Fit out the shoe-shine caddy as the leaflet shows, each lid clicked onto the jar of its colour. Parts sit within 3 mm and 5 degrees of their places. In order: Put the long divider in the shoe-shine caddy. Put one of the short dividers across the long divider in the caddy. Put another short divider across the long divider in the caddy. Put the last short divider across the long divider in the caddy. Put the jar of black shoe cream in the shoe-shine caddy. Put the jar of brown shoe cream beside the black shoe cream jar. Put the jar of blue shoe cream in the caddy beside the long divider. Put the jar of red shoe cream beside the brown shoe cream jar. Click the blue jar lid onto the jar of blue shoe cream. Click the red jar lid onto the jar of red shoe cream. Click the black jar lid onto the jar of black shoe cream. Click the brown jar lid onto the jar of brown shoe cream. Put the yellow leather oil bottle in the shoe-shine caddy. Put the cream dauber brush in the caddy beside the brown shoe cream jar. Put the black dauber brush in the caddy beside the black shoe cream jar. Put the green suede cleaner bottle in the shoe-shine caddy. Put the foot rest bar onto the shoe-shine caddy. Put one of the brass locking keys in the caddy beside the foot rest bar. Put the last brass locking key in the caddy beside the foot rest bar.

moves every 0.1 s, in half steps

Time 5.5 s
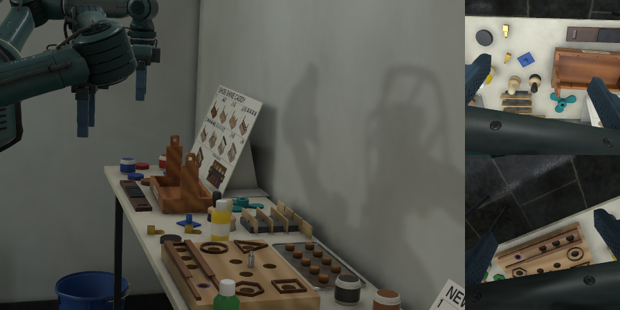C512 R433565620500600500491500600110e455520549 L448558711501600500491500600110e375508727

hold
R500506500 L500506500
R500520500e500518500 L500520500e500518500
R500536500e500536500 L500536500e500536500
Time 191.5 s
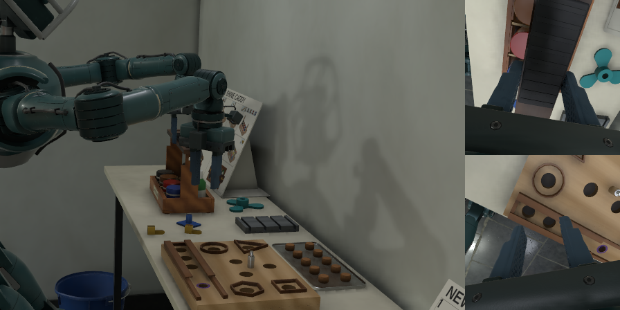C512 R493596639500600500586500449039e448549579 L473595759501600500597499523044e412553802

L499508498
L500510500
L500510500
L500510500
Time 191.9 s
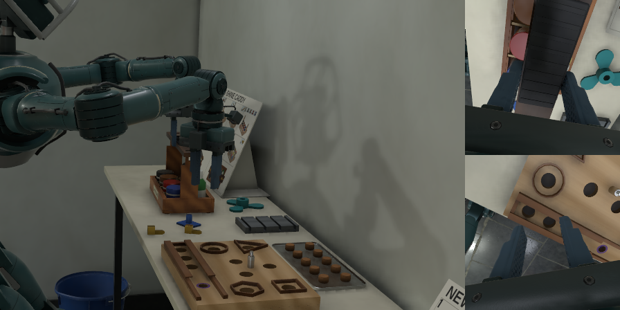C512 R493596639500600500586500449039e448549579 L473597759500600500597500524044e412554802

L500510500
L500510500
L500508500
L500510500
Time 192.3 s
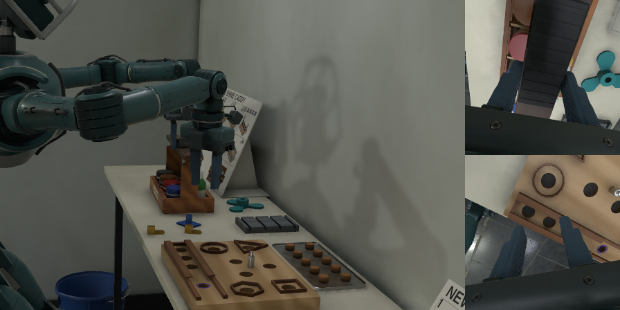C512 R493596639500600500586500449039e448549579 L473599759501600500597499524044e412555802

L500510500
L500510500
L500510500
L500510500e498498501
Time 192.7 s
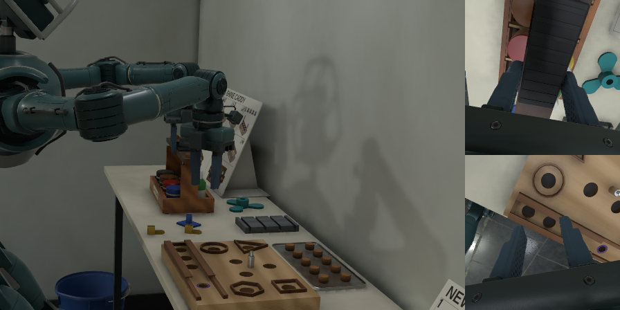C512 R493596639500600500586500449039e448549579 L473601759501600500597499524044e412556802

L500510500
L500508500
L500510500
L500506500
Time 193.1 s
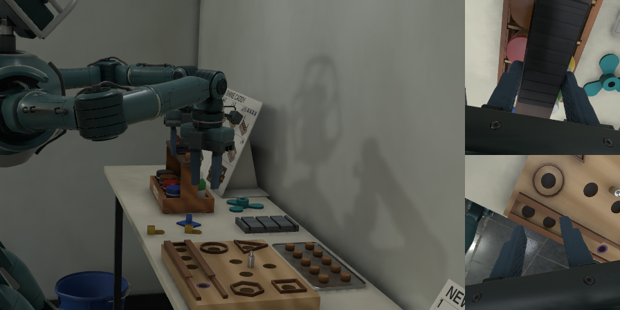C512 R493596639500600500586500449039e448549579 L473603759500600500597500524044e412556802

hold
L500506500
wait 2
L500502500
L499500498500500500514
L499498498
L500498500
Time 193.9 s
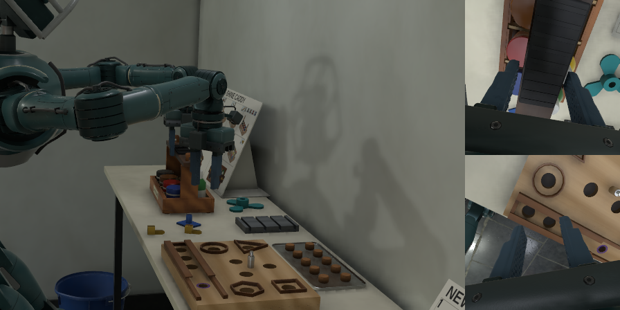C512 R493596639500600500586500449039e448549579 L473603758500600500597500524057e412556802

hold
L500498500
L500486500
L500472497500498500468
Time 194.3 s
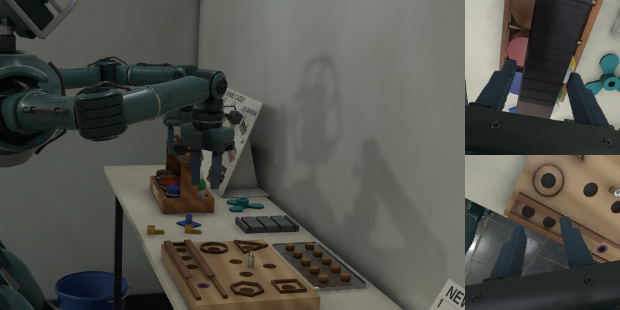C512 R493596639500600500586500449039e448549579 L473603759500600500597500524058e412556802

L503464479500490500500
L505464459500482500500
L507464440500474500500
L509466426500466500500
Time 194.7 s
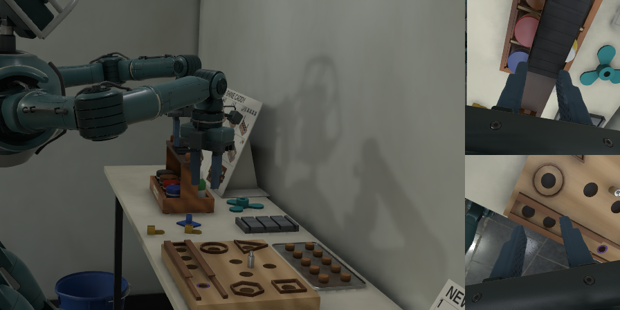C512 R493596639500600500586500449039e448549579 L474595751500600500594499535029e416552798

L509472420500462500500e537476454
L511480419500464500500e536478450
L511492421500464500500e535486448
L509504420500462500500
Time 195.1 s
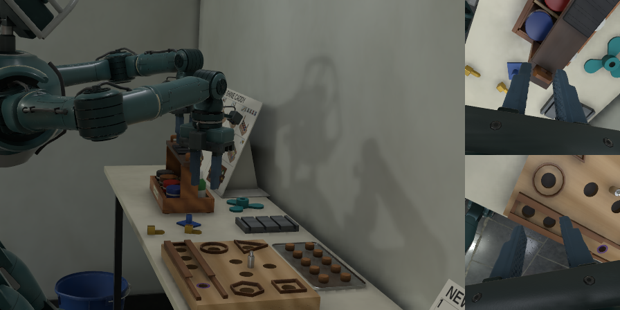C512 R493596639500600500586500449039e448549579 L476591734500600500581500559026e424548787

L509514423500462500500
L508526424500464500500
L510536427499464498500
L510546427499464498500
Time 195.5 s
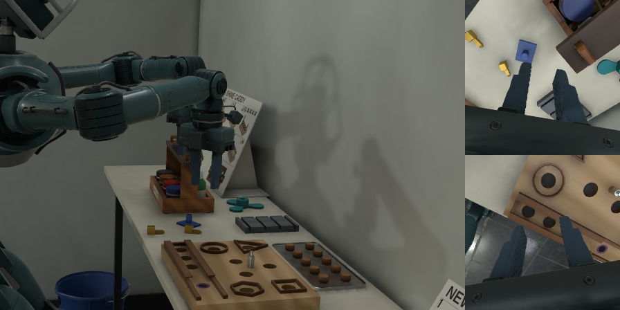C512 R493596639500600500586500449039e448549579 L478595718500600500562500579026e430550776

L509556428500464500500
L507562430500462500500e520522445
L507570430499464498500
L507572432499466498500
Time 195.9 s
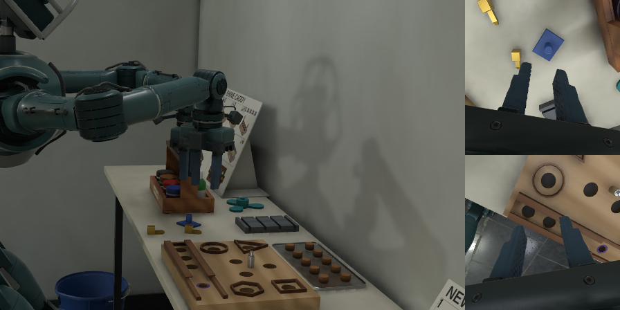C512 R493596639500600500586500449039e448549579 L479608703500600500538500592026e435555764

L507576440500468500500
L508574450500474500500
L503562466499484498500
L500546484499492498500
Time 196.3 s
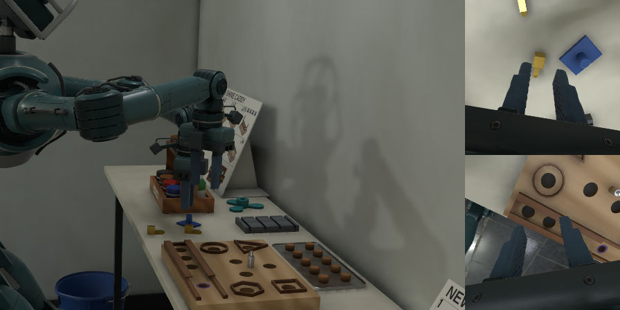C512 R493596639500600500586500449039e448549579 L481623692500600500520500598026e437564753

L501526494499496498500
hold
hold
hold
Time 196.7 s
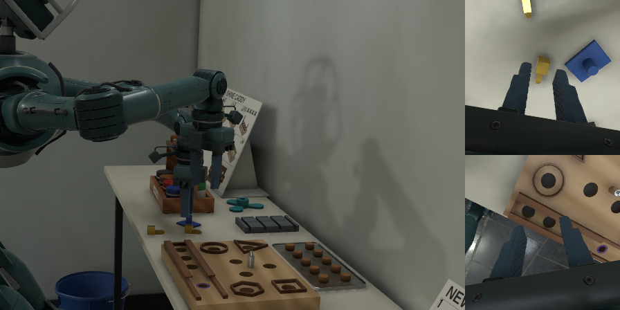C512 R493596639500600500586500449039e448549579 L481627692500600500519500598026e437566752

L504512502
L505528503
L504538502501502502500
L503538500e498512491
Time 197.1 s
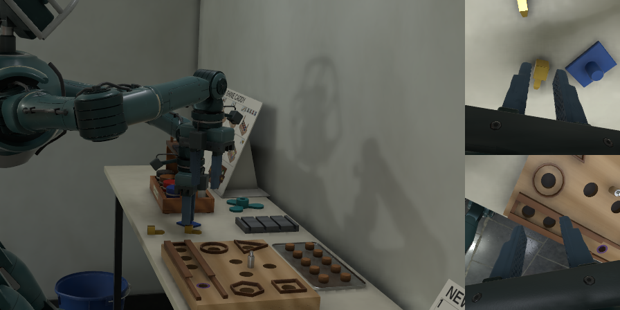C512 R493596639500600500586500449039e448549579 L482632692500600500519500598026e436568752

L500534500
L500528500
L500518500
hold
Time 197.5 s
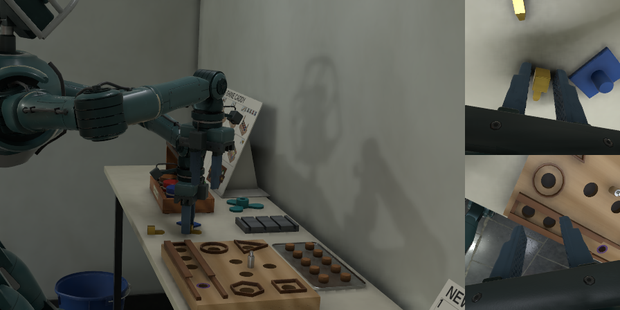C512 R493596639500600500586500449039e448549579 L482637692500600500520500598026e436571750

hold
L500498500500500500474
hold
hold
hold
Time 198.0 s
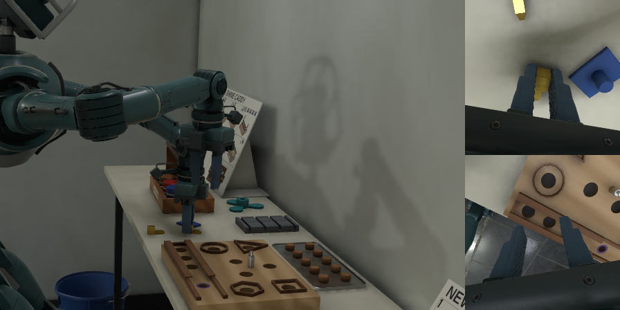C512 R493596639500600500586500449039e448549579 L482637692500600500520500598016e436571750

hold
hold
L498482501
L496460508500504500500
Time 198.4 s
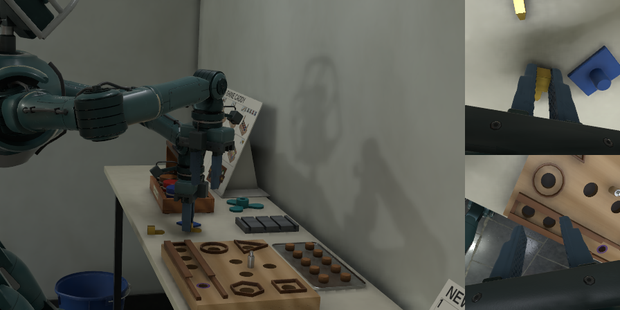C512 R493596639500600500586500449039e448549579 L482635692500600500520500598015e436570751

L489436524500516500500
L483422542500528500500
L477418557500538500500
L474418566500546500500e486450574
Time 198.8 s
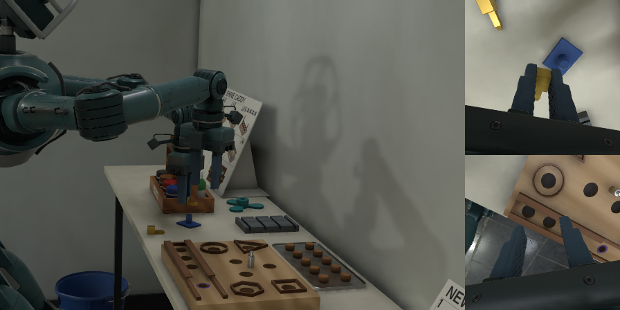C512 R493596639500600500586500449039e448549579 L478621700500600500537500593015e435562762

L472418570501548502500
L470416571500548503500
L470418571500548503500
L473418574501550502500
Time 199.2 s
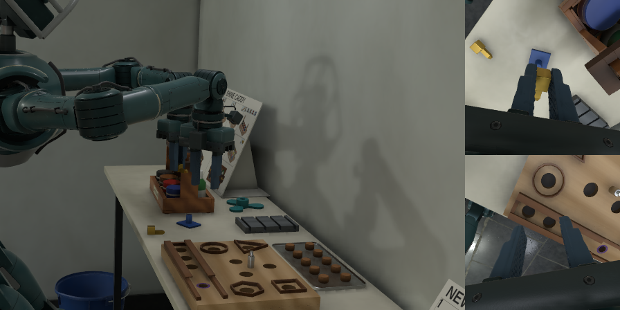C512 R493596639500600500586500449039e448549579 L471602717500600500570500572015e430553777

L481424581501552502500
L491432587501554502500
L512454594501552502500e464482550
L529478592501550502500e471488537
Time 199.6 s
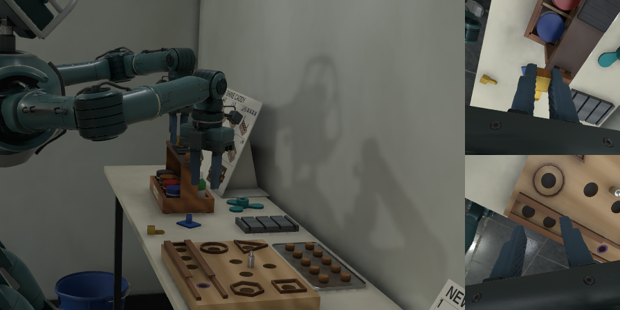C512 R493596639500600500586500449039e448549579 L470590733500600501590499544015e423548789

Re499496498 L534510576501538502500e482508525
L525536552500526500500e490524519
L514548527500514500500e493526514
L505546509e498518504
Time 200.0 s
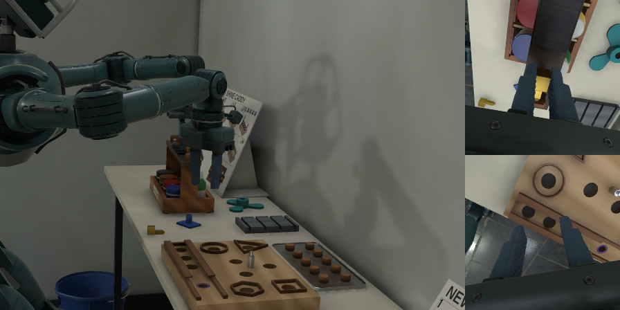C512 R493596639500600500586500449039e448548579 L476596745500600501597500524015e420551793

L502528499e500510500
hold
L500498500
hold
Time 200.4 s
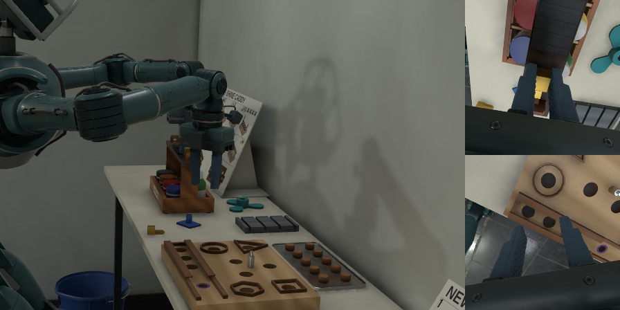C512 R493596639500600500586500449039e448549579 L476599745500600501597500525015e420552793

hold
hold
L500500497
L502502496502500499500
L503506495
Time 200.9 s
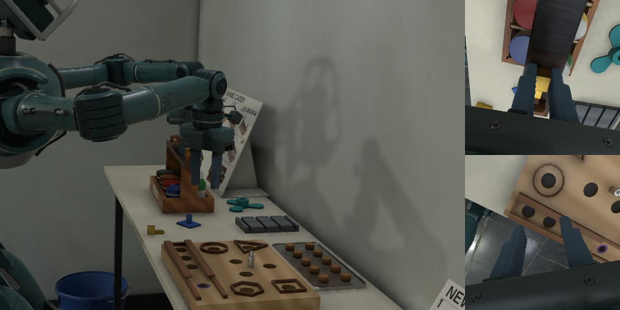C512 R493596639500600500586500449039e448549579 L476599744500600502597499525015e420552793

L504508492502502499500
L504506492
L502502490
L502500490
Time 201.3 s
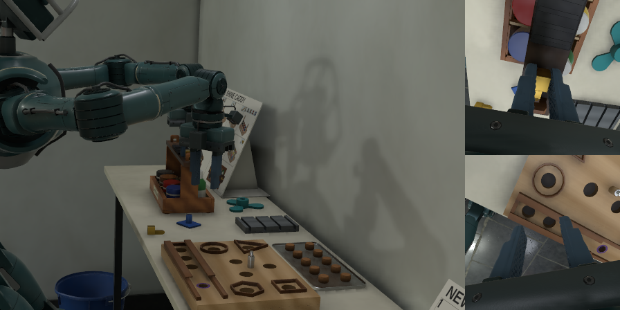C512 R493596639500600500586500449039e448549579 L477600742501600502597499524015e421553792

L504500489
L504500489
L503500487
L503500487
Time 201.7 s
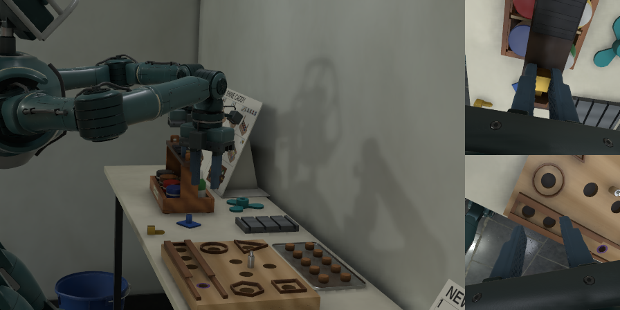C512 R493596639500600500586500449039e448549579 L477600740501600502597499524015e422553790

L504500489
L502500490
L502500490
L502500490
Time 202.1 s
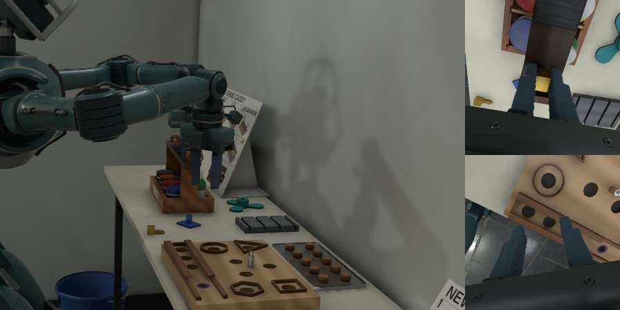C512 R493596639500600500586500449039e448549579 L478600738501600502597499524015e423553788

L502500490
L502500493
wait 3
L500500500
hold
hold
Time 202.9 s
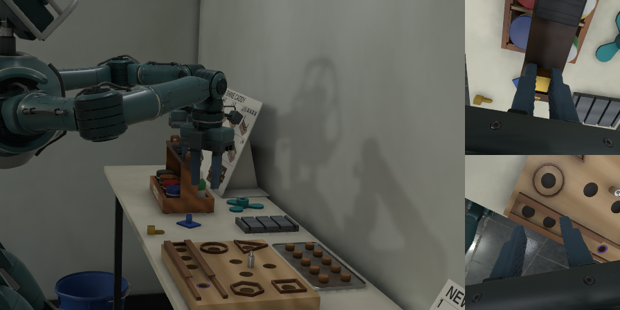C512 R493596639500600500586500449039e448549579 L478600737501600502597499524015e424553788

hold
L502500499500500500513
hold
hold
hold
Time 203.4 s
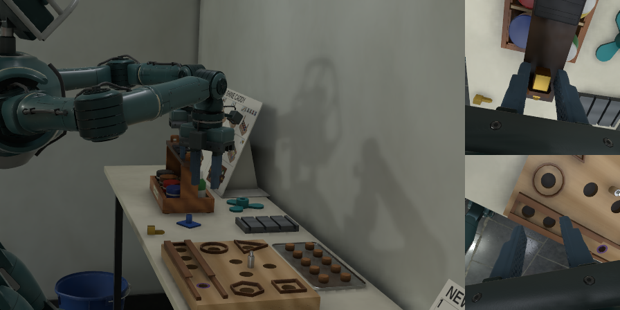C512 R493596639500600500586500449039e448549579 L478600737501600502597499524028e424553788

L500494500
L500480500
L496468493500494500508
L490464475500480500500
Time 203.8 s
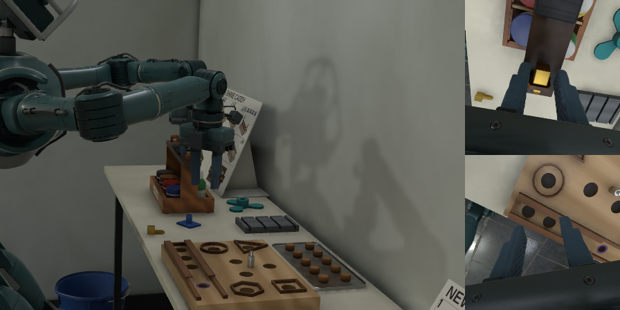C512 R493596639500600500586500449039e448549579 L478597736501600502597499525031e424551787

L481466451500464500500
L474472431500448500500
L468480417500438500500
L466494414500434500500e520484458
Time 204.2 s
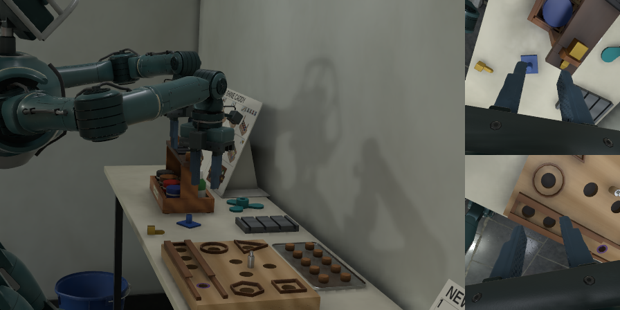C512 R493596639500600500586500449039e448549579 L474591725500600502586499552036e427548781

L467512416500434500500e518492459
L470530419499434498500e518502459
L469546422499432498500
L469560424497432500500
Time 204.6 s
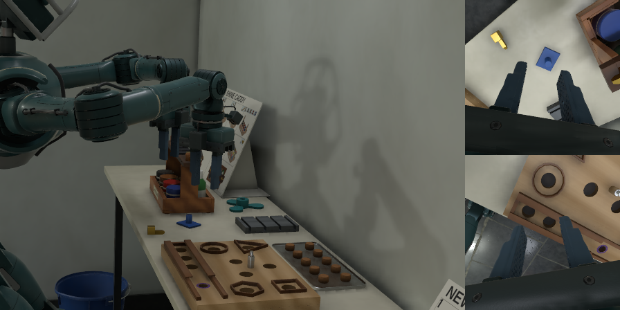C512 R493596639500600500586500449039e448549579 L466596706500600502547498588036e432548771

L470570426497434500500
L473580429499438498500
L476584437499442498500
L478584445499450498500e511534457
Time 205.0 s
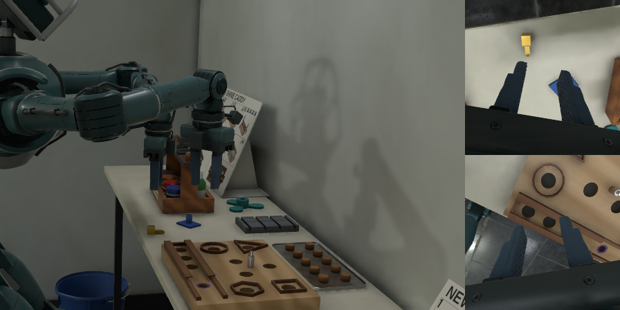C512 R493596639500600500586500449039e448549579 L461610693500600501508499600036e435556762

L484576459500460500500
L490562475500476500500
L495544488499488498500
L497522497
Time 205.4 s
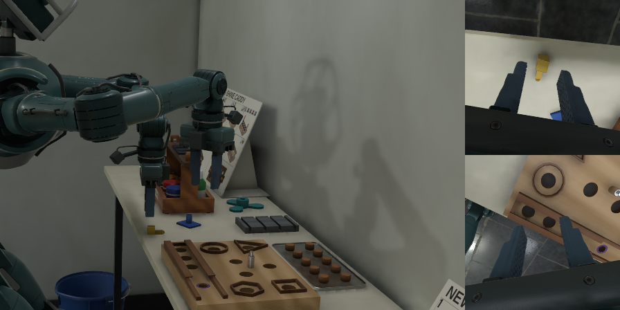C512 R493596639500600500586500449039e448549579 L458626685500600501482499598036e437562756

hold
hold
hold
hold
L504512502498502501500
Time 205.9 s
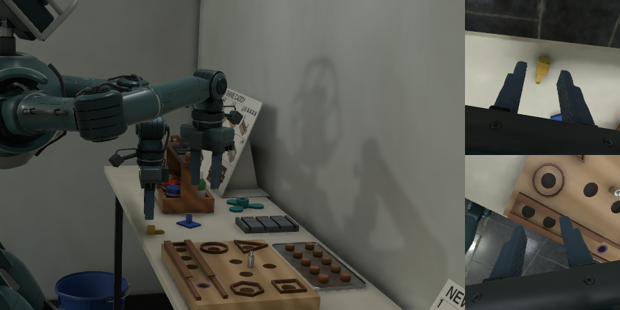C512 R493596639500600500586500449039e448549579 L458627685501600500482500598036e437562756

L507526505
L505536506500502503500
L503538503
L500536500500502500500
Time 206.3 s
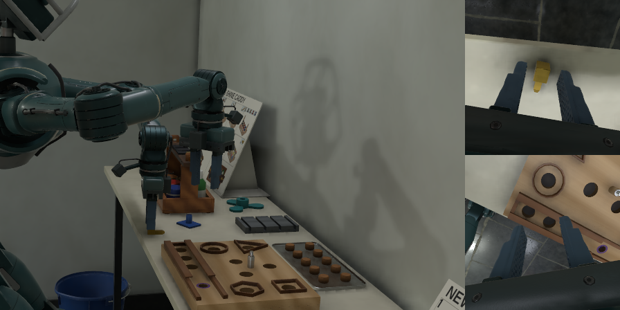C512 R493596639500600500586500449039e448549579 L459634686499600500484500599036e436566756

L499530498
hold
L500506500
hold
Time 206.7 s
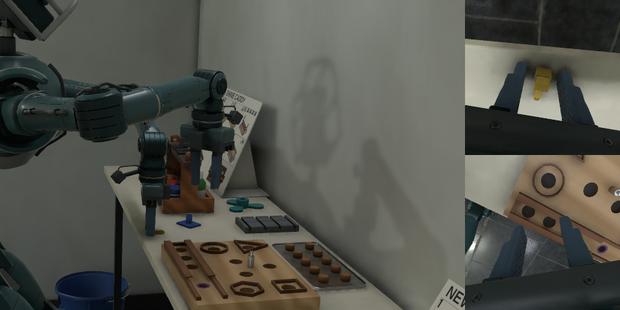C512 R493596639500600500586500449039e448549579 L459637686499600500484500599036e436569756

L498500501500500500464
hold
hold
hold
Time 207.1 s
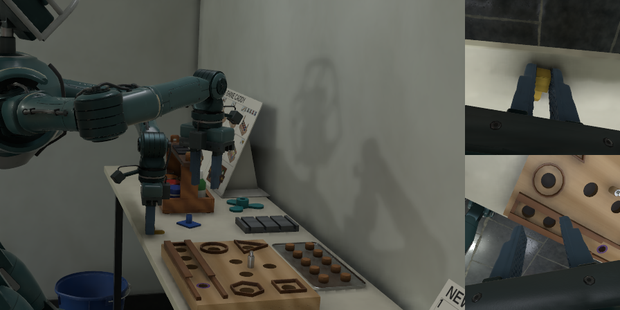C512 R493596639500600500586500449039e448549579 L459637686499600500484500599016e436569756

hold
hold
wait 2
L501484504500498500500
L500466513500492500500
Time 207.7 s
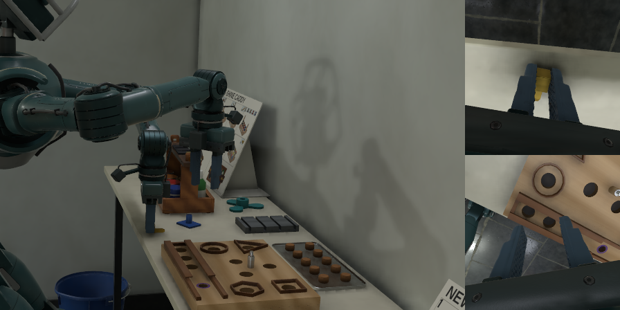C512 R493596639500600500586500449039e448549579 L459636686499600500484500599015e436568756

L498450533500482500500
L497442557500472500500e490462557
L496442573500464500500e483458574
L495444582501460502500
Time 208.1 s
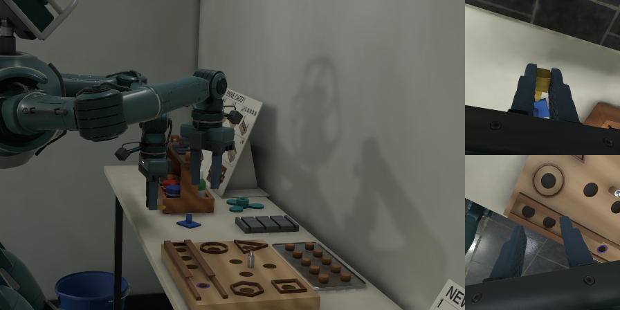C512 R493596639500600500586500449039e448549579 L458624699500600499462501593015e434561767

L494448588501456502500
L494448590501454502500
L494450593501454502500
L494450593500454500500
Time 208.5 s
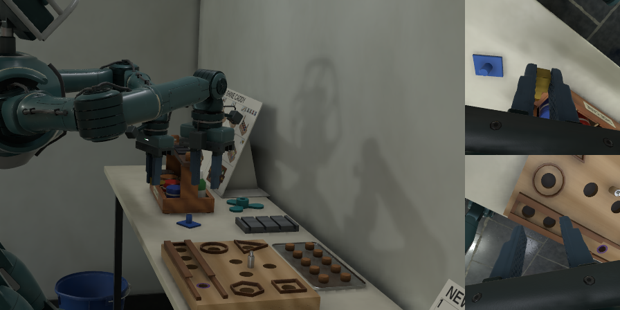C512 R493596639500600500586500449039e448549579 L457613718500600499434500575015e426555784

L494450593500452500500e447468572
L495450595501452502500
L498450595501452502500
L501454595500452500500
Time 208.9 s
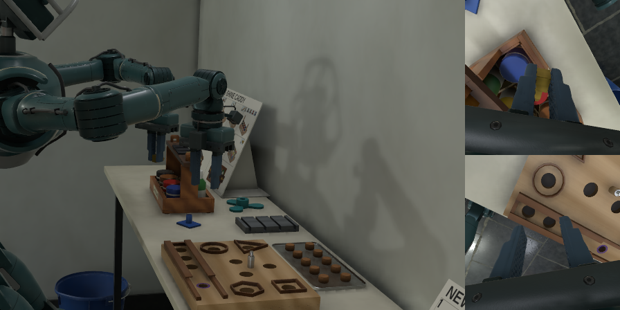C512 R493596639500600500586500449039e448549579 L456602738500600499412500548015e415550798

L502458597500454500500
L506460599501454502500
L513466601501452502500
L520472600501452502500e458490527
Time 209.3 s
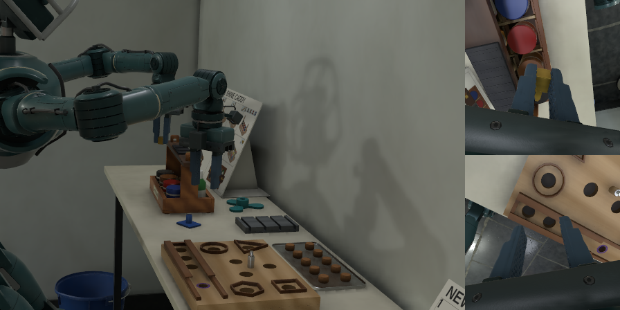C512 R493596639500600500586500449039e448549579 L458594759500600499401500515015e403547808

L527482599502452499500e467492519
L533492597502454499500e477498513
L535506590502460499500e486504509
L532520577500468500500
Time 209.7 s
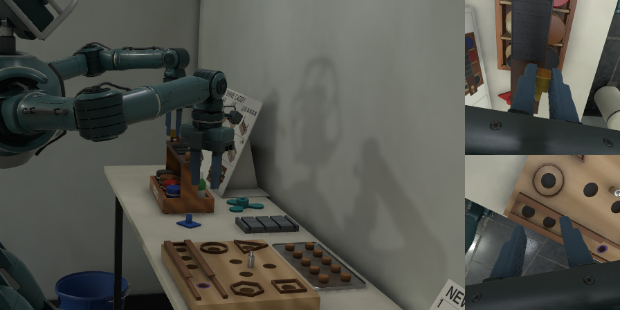C512 R493596639500600500586500449039e448549579 L464594778500600499401500483015e397547811

L522530549500480500500
L511532522502490499500
L504522505
hold
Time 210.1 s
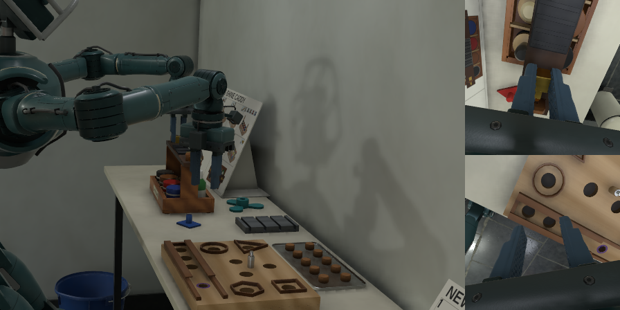C512 R493596639500600500586500449039e448549579 L467599783501600499403501476015e397550812

hold
hold
L500502500
L498504501
L498506504
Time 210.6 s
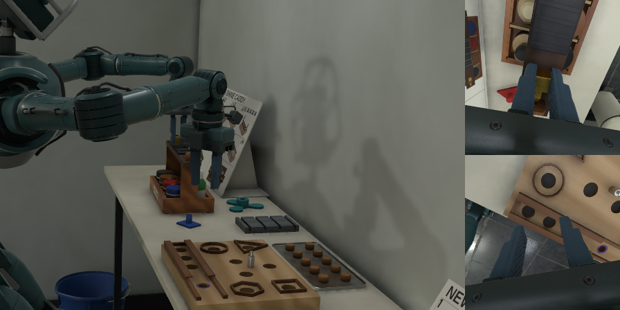C512 R493596639500600500586500449039e448549579 L467600783501600499403501476015e397550812

L498508507
L496506508498500501500
L498504510
L498502510
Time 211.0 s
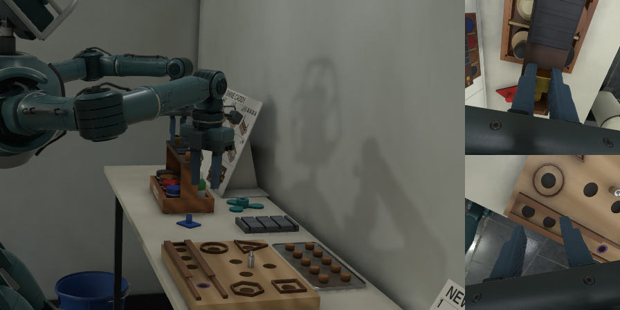C512 R493596639500600500586500449039e448549579 L466600784500600498403500477015e396550812

L497502513
L497502513
L497502513
L496502511
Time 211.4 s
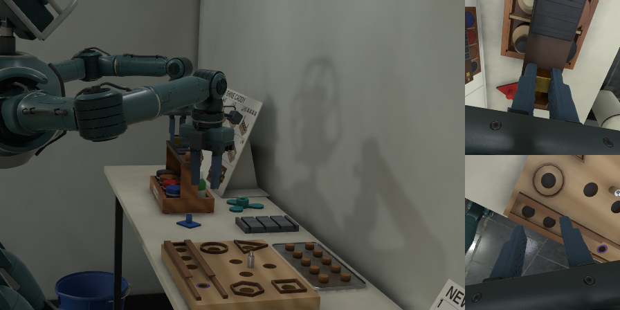C512 R493596639500600500586500449039e448549579 L465600787500600499403500477015e395551813

L496502511
L496502511
L497502513
L499502511
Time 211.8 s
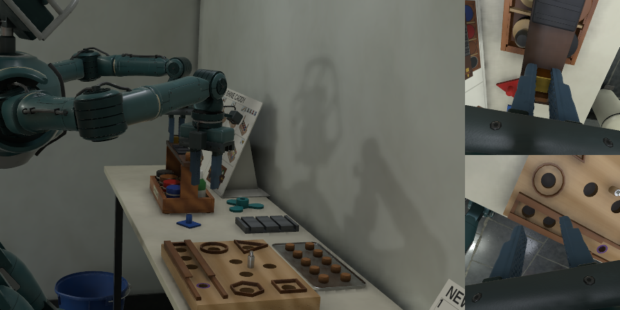C512 R493596639500600500586500449039e448549579 L465600789500600499403500477015e394551814

L498502510
L498502507
hold
hold
L500502503500500500513
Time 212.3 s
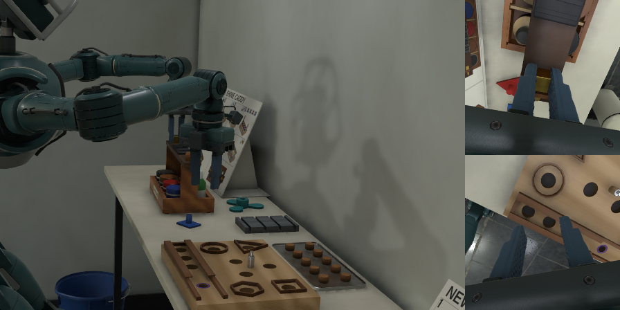C512 R493596639500600500586500449039e448549579 L465600790500600499403500477015e393551814

hold
hold
hold
L500488497
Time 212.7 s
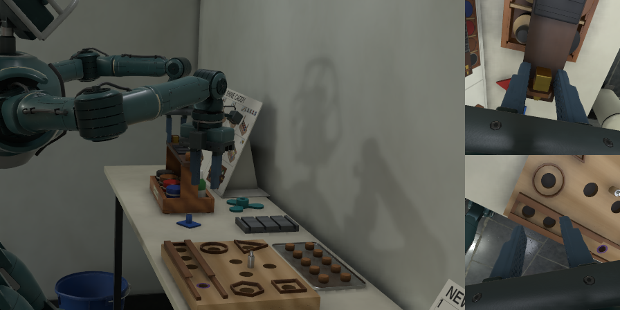C512 R493596639500600500586500449039e448549579 L464601791500600499403500477028e393551814

L500468497
L491446492500500500532
L474432488e484470503
L455426483
